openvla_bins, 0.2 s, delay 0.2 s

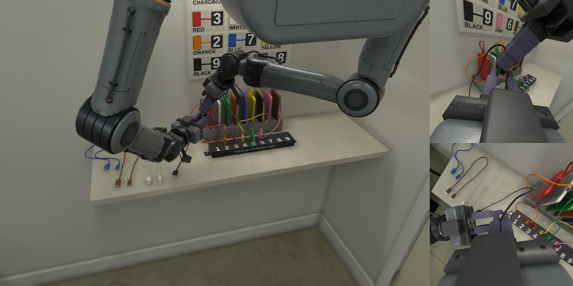R -35 -118 1110, -45 58 68, 49 -48 73, 6. L -41 -86 1122, 50 -48 72, 87 29 -40, 22. Base. Camera 1514, 1 -83 -56

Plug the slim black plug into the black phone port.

128 128 128 128 128 128 0 120 136 119 121 125 129 60 128 128 128
